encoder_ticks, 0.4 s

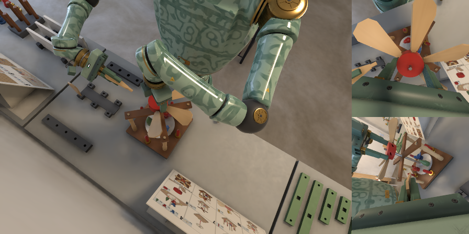R joints 31 52 -34 106 139 -82 3, 397 -151 209, -11 89 -43, 65 -26 -71, 4. L joints 77 18 -68 110 133 -142 -69, 398 42 258, -1 0 -100, 51 86 -1, 67. Torso joints 347. Base. Camera 642 237 832, -36 -18 -92, -54 84 5
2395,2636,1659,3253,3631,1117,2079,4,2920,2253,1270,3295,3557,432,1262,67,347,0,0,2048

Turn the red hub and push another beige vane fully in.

2320,2566,1690,3315,3606,1310,2112,0,2919,2253,1270,3295,3555,432,1262,57,347,0,0,2048
